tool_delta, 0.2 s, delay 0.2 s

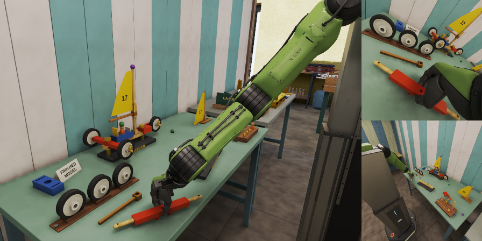R -42 467 595, 0 100 1, -52 0 85, 22, tips 16 29 123, 23 66 125, 7 66 124, -10 41 57. Base. Camera 493, 1 31 95, 100 -3 0

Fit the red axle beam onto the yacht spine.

R499497483498500501485t503527490i498485495m499486495r500501499 B500500500
